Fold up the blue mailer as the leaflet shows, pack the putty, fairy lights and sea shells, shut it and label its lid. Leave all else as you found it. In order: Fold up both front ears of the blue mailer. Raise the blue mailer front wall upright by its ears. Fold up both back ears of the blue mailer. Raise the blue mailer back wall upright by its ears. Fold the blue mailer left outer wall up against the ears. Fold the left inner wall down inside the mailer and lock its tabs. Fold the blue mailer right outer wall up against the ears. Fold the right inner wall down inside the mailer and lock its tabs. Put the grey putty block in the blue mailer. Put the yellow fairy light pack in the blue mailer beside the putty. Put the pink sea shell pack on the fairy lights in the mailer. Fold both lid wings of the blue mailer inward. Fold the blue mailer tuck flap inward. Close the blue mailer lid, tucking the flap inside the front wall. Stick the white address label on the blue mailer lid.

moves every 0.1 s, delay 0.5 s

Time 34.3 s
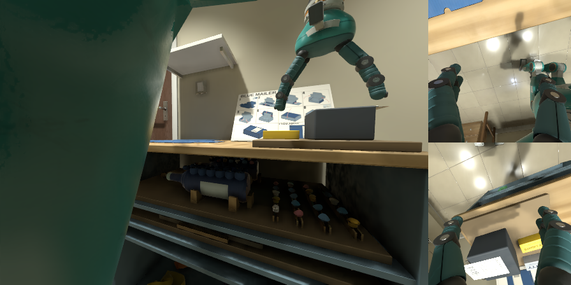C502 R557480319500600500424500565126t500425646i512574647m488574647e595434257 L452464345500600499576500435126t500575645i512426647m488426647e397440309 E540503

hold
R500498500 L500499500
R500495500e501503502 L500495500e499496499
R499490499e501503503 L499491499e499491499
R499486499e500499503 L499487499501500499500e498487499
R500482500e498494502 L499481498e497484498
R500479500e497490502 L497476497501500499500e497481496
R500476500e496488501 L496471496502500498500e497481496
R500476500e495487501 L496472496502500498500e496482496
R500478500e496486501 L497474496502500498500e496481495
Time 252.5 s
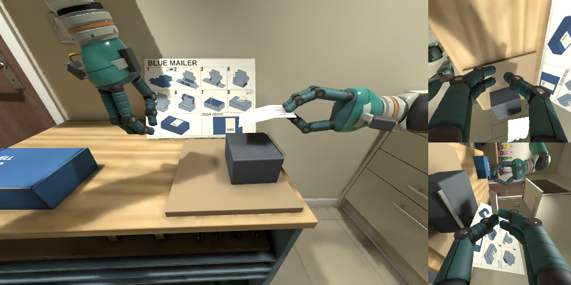C531 R544523324403505524496400502000t500491645i512504646m488506646e628499245 L469529319517597516520480596013t500516646i512486646m488486647e395463272 E500531

R460502496499528499500
R460503497496527498500e427552503
R460503497494527498500e417542505
R459505497492527498500e408532504
R458505497490526497500e404520503
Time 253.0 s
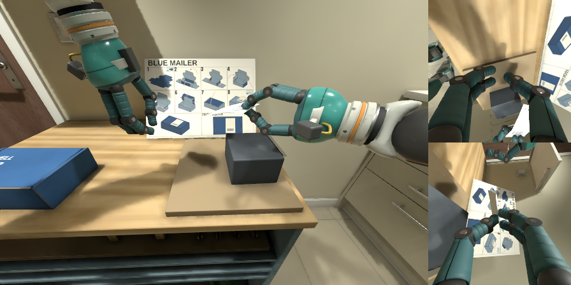C531 R522521322428507569495400504000t500491645i512504646m488506646e623514237 L469529319517597516520480596013t500516646i512486646m488486647e395463272 E500531

R459506496489526497500e405507502
R467504496492521498500
R483501497496511499500
hold
R501501500
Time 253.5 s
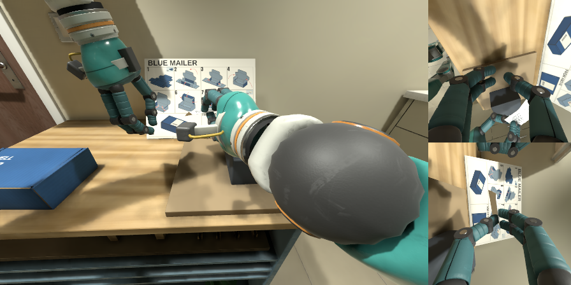C531 R502523321471514595497401514000t500491645i512504646m488506646e582540238 L469529319517597516520480596013t500516646i512486646m488486647e395463272 E500531

hold
B500501500
B499503500
B499506500
Rt500507497m500494497 B498510500
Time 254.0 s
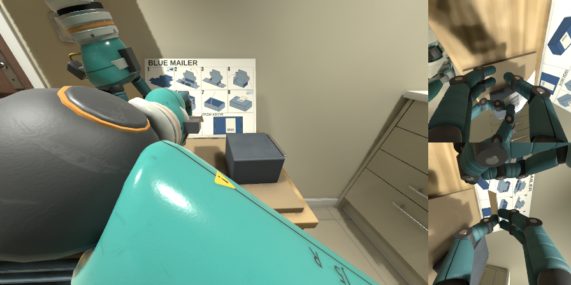C531 R489525320500526597500403526000t500491645i512504646m488506646e552541239 L469529319517597516520480596013t500516646i512486646m488486647e395463272 E500531

B498514500
B497518500
B496521500
B495523500
B495526500
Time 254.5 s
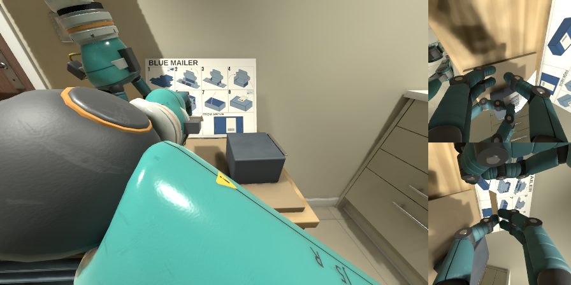C531 R489525320500526597500403526000t500491645i512504646m488506646e552541239 L469529319517597516520480596013t500516646i512486646m488486647e395463272 E500531

B495529500
B495531500
B494533500
B494535500
B493536501
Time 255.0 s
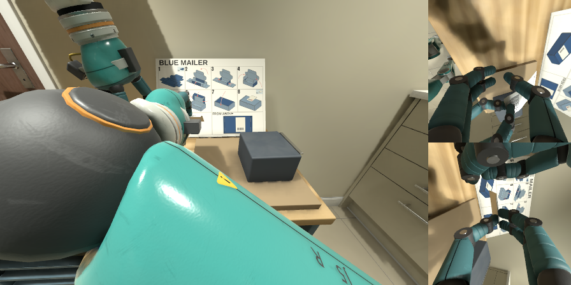C531 R489525320500526597500403526000t500491645i512504646m488505645e552541239 L469529319517597516520480596013t500516646i512486646m488486647e395463272 E500531

B493537501
B493538500
B493539500
B493539500
B493538500
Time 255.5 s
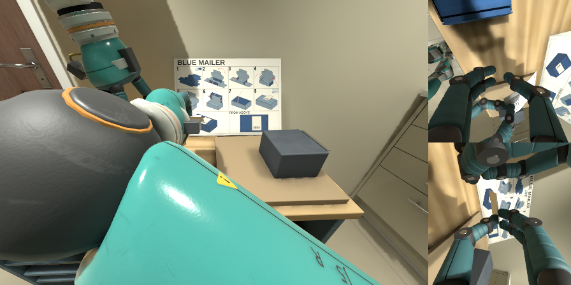C531 R489525320500526597500403526000t500491645i512504646m488505645e552541239 L469529319517597516520480596013t500516646i512486646m488486647e395463272 E500531

B493537500
B494536500
B494535500
B494534500
B494532500
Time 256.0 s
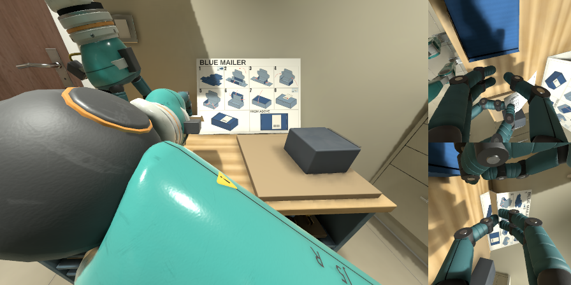C531 R489525320500526597500403526000t500491645i512504646m488505645e552541239 L469529319517597516520480596013t500516646i512486646m488486647e395463272 E500531

B495529500
B495526500
B495524500
B496521500
B497518500
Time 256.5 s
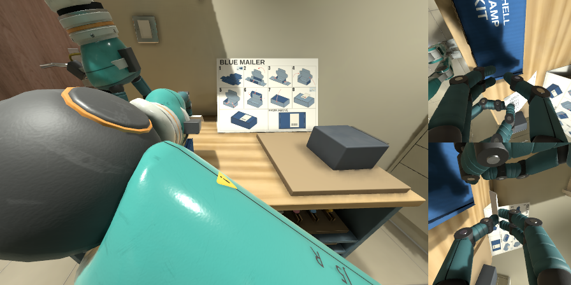C531 R489525320500526597500403526000t500491645i512504646m488505645e552541238 L469529319517597516520480596013t500516646i512486646m488486647e395463272 E500531

B498514500
B498510500
B499507500
hold
hold
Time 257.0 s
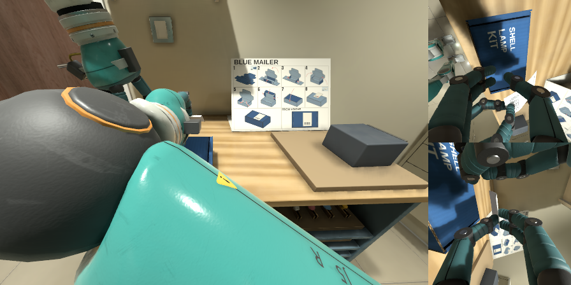C531 R489525320500526597500403526000t500491645i512504646m488505645e552541239 L469529319518597516520480596013t500516646i512486646m488486647e395463272 E500531

hold
hold
hold
R499502500499500500500 L499500502
R498513503495500500500 L497501514501504502500
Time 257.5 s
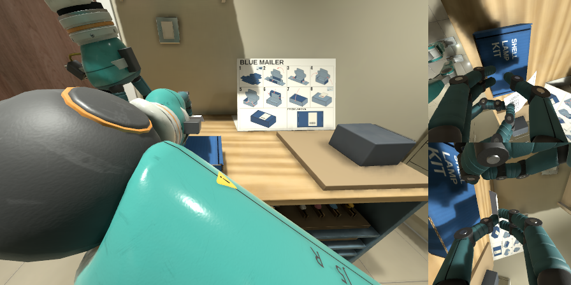C531 R489525320500526597500403526000t500491645i512504646m488505645e552541239 L469529319518597516520480596013t500516646i512486646m488486647e395463272 E500531

R497525504491499500500 L495502527502508505500
R498527502491499500500 L494503533502509506500
R499523498494499500500 L494503533502509506500
R499518494t500506498i500493498 L493502533503509506500
R500515492 L494502531503508505500
